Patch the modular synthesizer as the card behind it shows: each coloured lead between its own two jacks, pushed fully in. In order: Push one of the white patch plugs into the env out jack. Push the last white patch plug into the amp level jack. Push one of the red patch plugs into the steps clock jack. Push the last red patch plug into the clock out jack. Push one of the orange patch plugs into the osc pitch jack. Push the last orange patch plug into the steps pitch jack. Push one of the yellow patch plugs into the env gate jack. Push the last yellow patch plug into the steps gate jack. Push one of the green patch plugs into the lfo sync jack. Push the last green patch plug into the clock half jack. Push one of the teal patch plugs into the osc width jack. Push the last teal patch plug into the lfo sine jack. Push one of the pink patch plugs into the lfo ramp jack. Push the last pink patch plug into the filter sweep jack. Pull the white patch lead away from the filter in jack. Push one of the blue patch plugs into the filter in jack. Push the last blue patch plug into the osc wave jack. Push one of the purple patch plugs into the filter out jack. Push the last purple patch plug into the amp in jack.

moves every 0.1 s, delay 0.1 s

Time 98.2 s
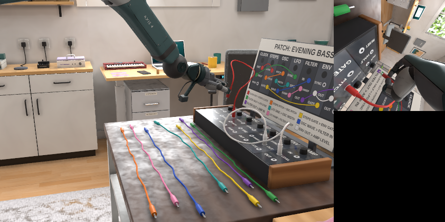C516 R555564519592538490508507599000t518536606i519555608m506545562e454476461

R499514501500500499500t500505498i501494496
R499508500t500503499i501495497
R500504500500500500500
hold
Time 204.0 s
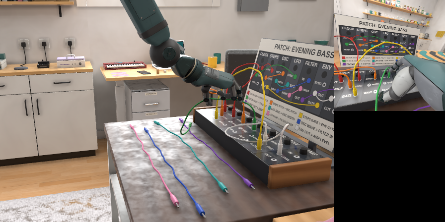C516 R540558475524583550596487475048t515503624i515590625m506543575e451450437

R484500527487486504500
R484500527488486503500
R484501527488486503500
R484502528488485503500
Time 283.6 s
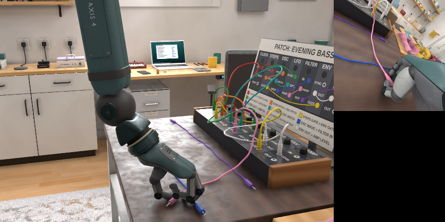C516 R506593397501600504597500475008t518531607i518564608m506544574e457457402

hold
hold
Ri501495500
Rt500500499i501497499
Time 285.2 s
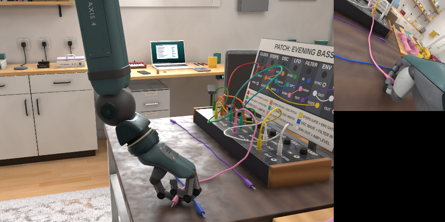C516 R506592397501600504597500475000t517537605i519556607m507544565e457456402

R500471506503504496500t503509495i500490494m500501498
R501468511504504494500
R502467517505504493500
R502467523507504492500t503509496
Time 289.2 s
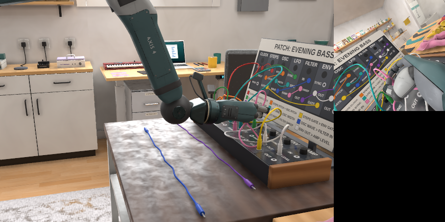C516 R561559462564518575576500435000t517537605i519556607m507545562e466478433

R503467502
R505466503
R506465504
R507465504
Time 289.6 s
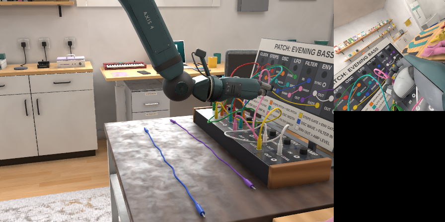C516 R563544463564518575576500435000t517537605i519556607m507545562e462467432

R508464504
R508463504
R507466504
R506470504500500500500
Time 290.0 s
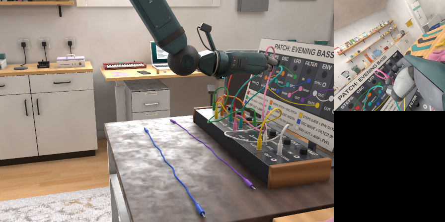C516 R566529464564518575576500435000t517537605i519556607m507545562e457457432

R505478503
R503485502
R502493501
R501497500500500499500
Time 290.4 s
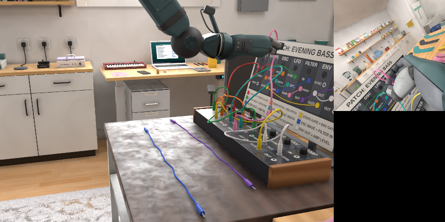C516 R568520466563518575576500436000t517537605i519556607m507545562e454452431

R501499500
R500501500500500500500
R500501500
hold
R501501501
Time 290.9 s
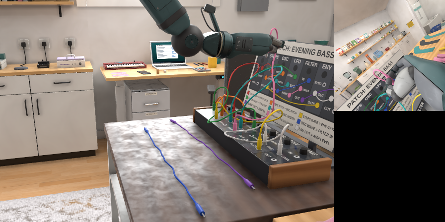C516 R568520466563517575576500436000t517537605i519556607m507545562e453451431

R508504505
R515507511500499500500
R522515516500498500500
R524522517
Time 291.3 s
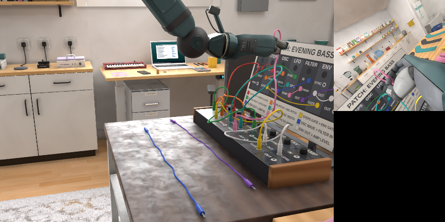C516 R571521468563517576577500436000t517537605i519556607m507545562e455454432

R518532511500499500500
R509539505
R500541499
R494539495
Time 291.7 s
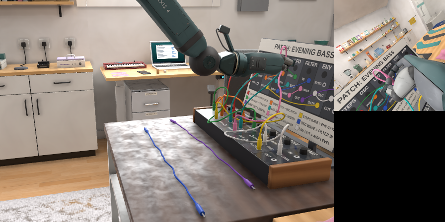C516 R578535473561517577578500438000t517537605i519556607m507545562e461467435

R487534490500501500500
R480529486500501500500
R473521483500502500500
R470515482
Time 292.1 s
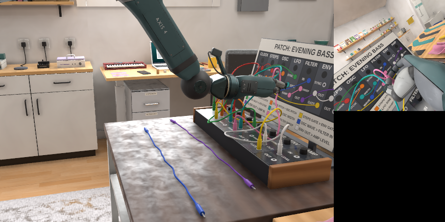C516 R572548469563518576577500436000t517537605i519556607m507545562e464473435

R469512483500502500500
R471513484
R475516488500501500500
R481515492
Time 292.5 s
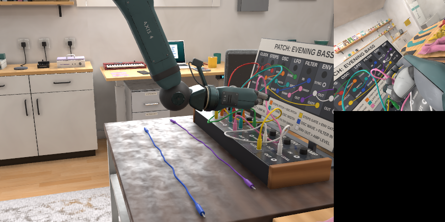C516 R559553461564518574576500435000t517537605i519556607m507545562e463470433

R487513495
R492510497
R495507498500500500500
R498504499
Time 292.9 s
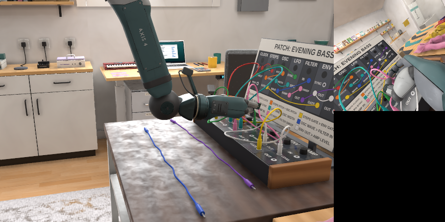C516 R554558459565518574575500434000t517537605i519556607m507545562e464472432

hold
hold
hold
R500506500
R499513500
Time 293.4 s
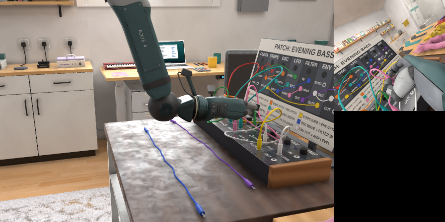C516 R554558459565518574575500434000t517537605i519556607m507545562e464472432

R499520500
R500525501
R502524501
R504522502
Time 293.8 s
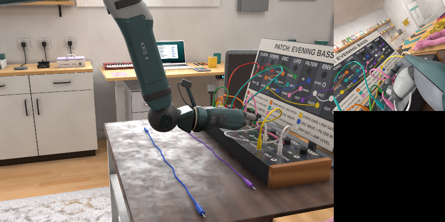C516 R554566459565518574575500434000t517537605i519556607m507545562e466478433

R510514503
R514507505
R514502505500500500500
R512501504
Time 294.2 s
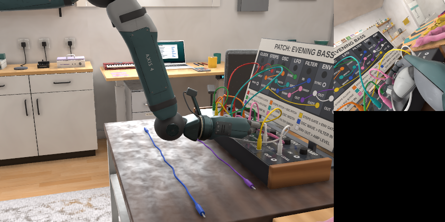C516 R558571461564517574576500435000t517537605i519556607m507545562e467485433

R509501503500500500500
R506501503
R504501503
hold
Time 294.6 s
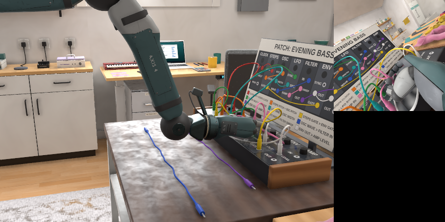C516 R561571462564517575576500435000t517537605i519556607m507545562e468487433

hold
hold
R502500504
R502501506500499500500
R502502506
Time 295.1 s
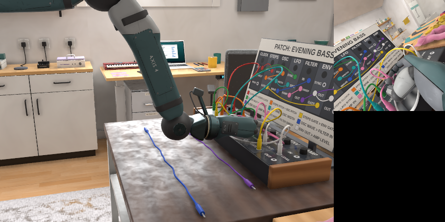C516 R562571462564517575576500435000t517537605i519556607m507545562e468487433

R501504505
R501505503
R500505503
R500504502
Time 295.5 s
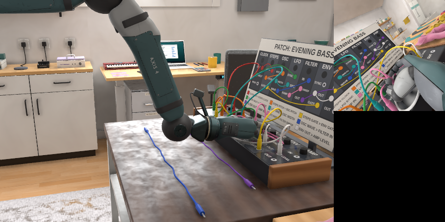C516 R562572463564517575576500435000t517537605i519556607m507545562e468489434

R499503502
R498503501
R498503500499500501500
R498503500496500504500
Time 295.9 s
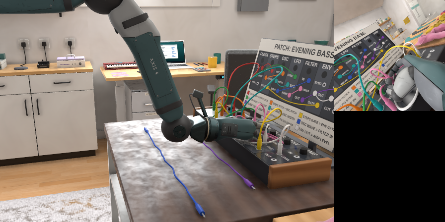C516 R561572463564517575576500435000t517537605i519556607m507545562e468489434

R498503499492499507500
R497503498489499509500
R497503498490498509500
R498503499493499506500
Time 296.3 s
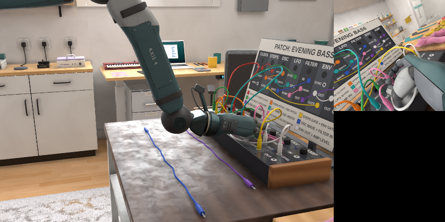C516 R561573462562529573577499436000t517537605i519556607m507545562e467484433

R499503499496499503500
R499503499499500502500
hold
hold
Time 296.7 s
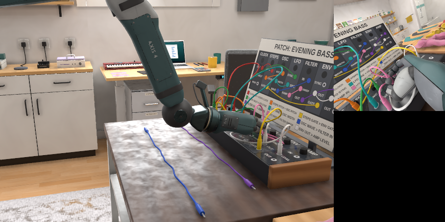C516 R560573462559537572577500437000t517537605i519556607m507545562e466480433

R500502500
R500501500
R500498501
R500496501
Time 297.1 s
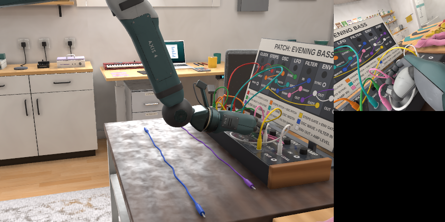C516 R560573462559537572577500437000t517537605i519556607m507545562e466480433

R500496501
R501497501
R501498501
R501499501
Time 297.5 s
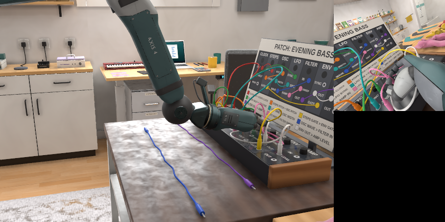C516 R560571462559537572577500437000t516537605i519556607m507545562e466478433

hold
R501500501
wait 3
R501502502505501495500
R502503502510502490500
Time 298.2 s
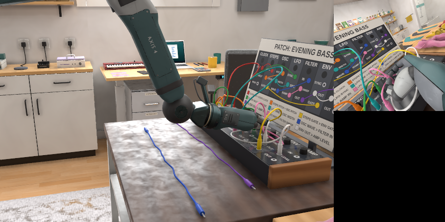C516 R560571462559537572577500437000t516537605i519556607m507545562e466478433

R502504503513502488500
R502504502513501489500
R501505501508501493500
R500505501503500497500
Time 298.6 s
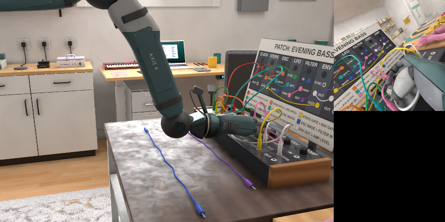C516 R561570463564516575576500435000t516537605i519556607m507545562e468488434

R500505501
R500506500
R499504500
R498502499
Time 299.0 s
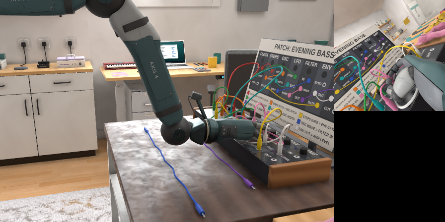C516 R561572463565512575576500435000t516537605i519556607m507545562e468491434

R497503499
R498503499499500501500
R498503499495500505500
R499503498490499509500
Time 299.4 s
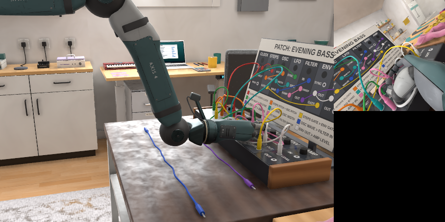C516 R560572463565513575576499435000t516537605i519556607m507545562e468491434

R499503497488499511500
R499503497488498511500
R499502498491499508500
R499502499495499504500
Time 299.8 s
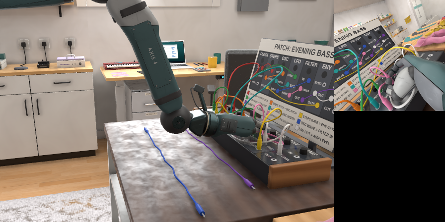C516 R560573462561532573577500436000t517537605i519556607m507545562e467482433

R500503499
R500503499500500501500
hold
hold
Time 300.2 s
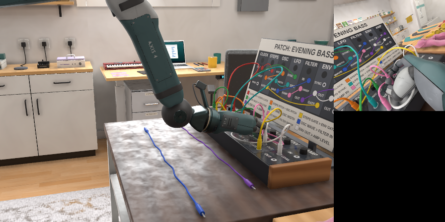C516 R560573461559537572577500437000t517537605i519556608m507545562e466480433

R499505499
R499506499
R499506499
hold
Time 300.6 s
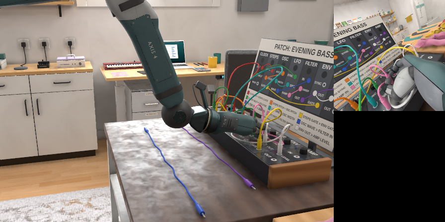C516 R560574461559537572577500437000t518537605i519556608m507545562e466481433

hold
hold
R499505499t502515491i503485490m500500501
R499508499t502520488i504481487
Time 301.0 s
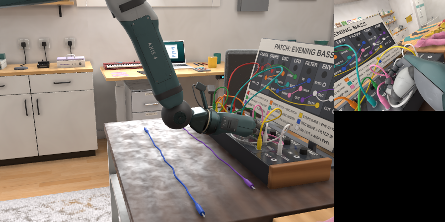C516 R560574461559537572577500437000t518537605i519556608m507545562e467481433

R499509499i504480486
R500509499
R499511499m500500499
R499512499t502520487
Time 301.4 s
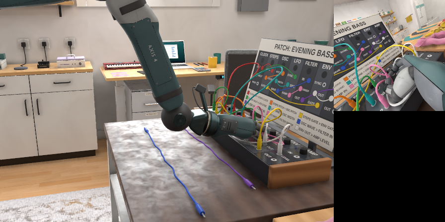C516 R560575461559537572577500437000t518537605i519556608m507545563e467482433

R499513500
R498514500
R498511500
hold
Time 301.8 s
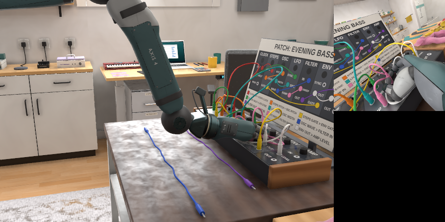C516 R560577461559537572577499437000t519537605i519556608m507545562e467484433

hold
R499506500t501518489i503482487m500500501
R499501501t500509495i501491494m500499505
R499500501498499500500t499499500i499502499m500499509
R499500501497499499500t499495502i499506500m500500508
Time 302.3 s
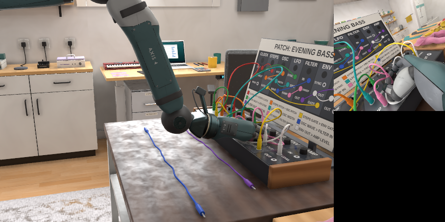C516 R560577461559538572577500437000t518537605i519556608m507544564e467483433

R499500501496499499500t499494502i499506500m500500506
R500499501495499499500t499494502i499505500m500499503
R501497500495498499500t500498500m500500502
R501497500496499499500m500500502
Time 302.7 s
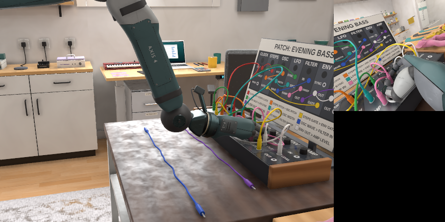C516 R559577461558541570579495438006t517532607i518562608m507543573e467482433

R500498500
R500500500499500500500
Ri500499500
hold
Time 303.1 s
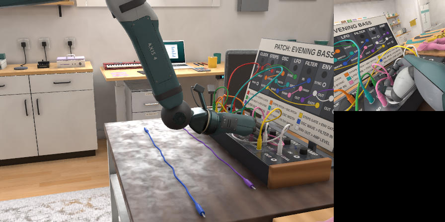C516 R559575461557543570579492439007t518532606i518563608m507543574e467481433

R500500500i500498500
R499494499t500501500
R498487497t500499500i500501500
R495481493500501500500
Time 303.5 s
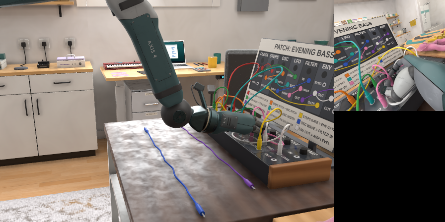C516 R559573461557543569579492439006t518532606i518562608m507543574e466480433

R491477489500502500500
R486476483500502500500
R481479479500503500500i500501500
R480485478500503500500
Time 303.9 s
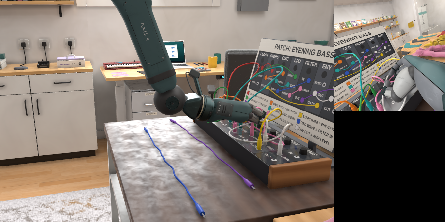C516 R555564455559543568577493437008t517531606i518563608m507543574e464470430

R482488480500503500500
R486491484500502500500
R490494489500502500500
R494498493
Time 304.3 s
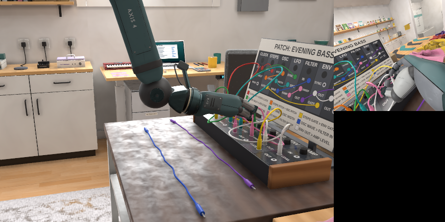C516 R548559447562543565575493434008t517531606i518564608m507543574e460462427

R497499497
R499500499
hold
hold
R502499501496499501500t499493501i499506500
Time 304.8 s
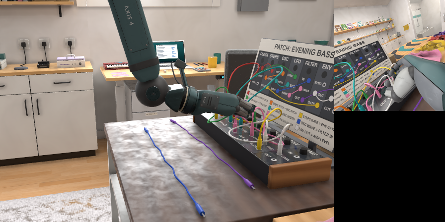C516 R547558446562543565574493433008t517531606i518564608m507543574e460460426

R504496502492497503500
R506492503488496505500
R508491504486495507500t500498499
R509491504485494507500
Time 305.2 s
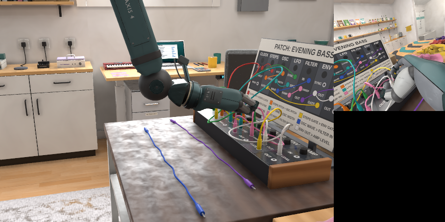C516 R548556446559552562577489437017t517524607i517569608m507543574e458457426

R509492504485493507500
R509495504484492508500
R508497505485492508500
R508498505485491507500
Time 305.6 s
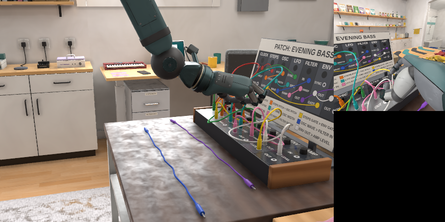C516 R551554448546570554584484448017t517524606i517570608m507543574e454451426

R509499504486491507500
R509500504486491507500
R509501504486490507500
R509501505487490507500
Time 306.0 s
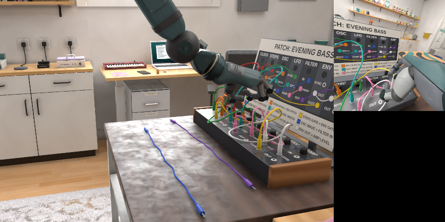C516 R554553449532584543591484463017t517524606i517570608m507543574e453450426

R509502505487489507500
R509502505487489507500
R509502505488489507500
R509502505488488507500
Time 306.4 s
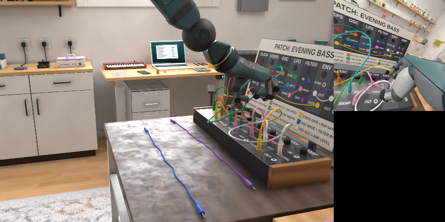C516 R557554451518594529597488480017t517524606i517570608m507543574e455452427

R509503504488488507500
R508503504490489506500
R506503504492491505500
R504502503494493503500
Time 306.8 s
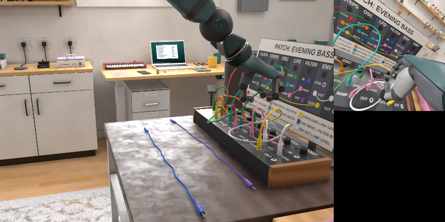C516 R560555452504599515600496498017t517524606i517570608m507543574e457457429

R503501502496495502500
R502501501
R501502500499499501500
R501502500
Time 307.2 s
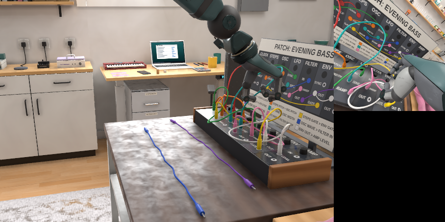C516 R562555453500600509600500506017t517524606i517570608m507543574e459459429

hold
hold
hold
R500504500t500510500i501490500
R501509500t500504499i500496499m500500499
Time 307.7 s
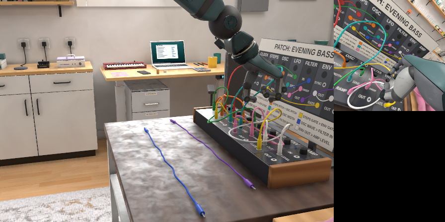C516 R562555453499600508600500507017t517524606i517570608m507543574e459460430

R502514500t500503500i500496500m499500500
R503517501t501500500i501496500
R505518501
R507517501t500502500
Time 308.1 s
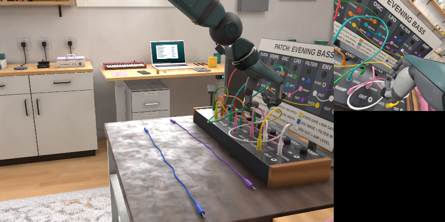C516 R563560453499600508600500507009t517529606i518564608m506543574e461463430

R510515501t500504500i500498500
R513512502t500503500
R517508503t501507497i501492496m500500498
R518506504t500502500i500499500m501500500
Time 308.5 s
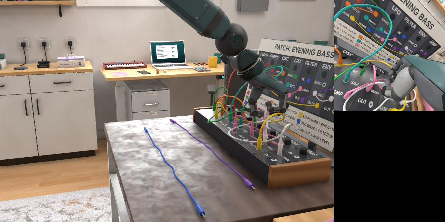C516 R567566454499600508600500507004t518532606i518560608m506543574e464470430

R517508503t500503498i500496498m500500499
R515511502t500499502i499504502m500500501
R508516501t500499501
R501518500t500493501i499509501
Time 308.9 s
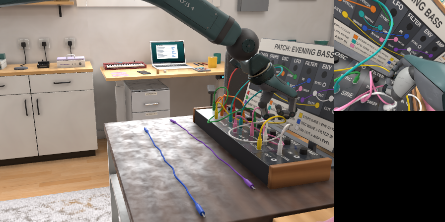C516 R574569455499600508600500507000t518536605i519557606m506543573e467481431

R494516500t499489500i498512500
R490512499t499489500
R489508499t499490501
R490505499t500493500
